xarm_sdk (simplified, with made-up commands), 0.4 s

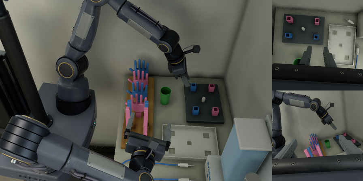R 448 -97 368, -2 100 -7, 98 0 -21, 110. L 551 244 243, 42 5 -91, 12 -99 0, 30. Base. Camera 518 -654 1112, -14 67 -73, 98 20 -1
right.set_servo_cartesian([447.5, -97.3, 367.7, -108.2, -77.1, 18.7])
right.set_gripper_position(850)
left.set_servo_cartesian([551.2, 243.8, 243.0, -179.9, -25.0, 6.7])
left.set_gripper_position(231)
base.move(0.0, 0.0, 0.0)

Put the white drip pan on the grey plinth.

right.set_servo_cartesian([448.1, -97.4, 367.4, -108.2, -77.1, 18.7])
left.set_servo_cartesian([566.3, 214.9, 159.3, -179.9, -25.0, 6.7])
base.move(0.0, -0.1, 0.0)
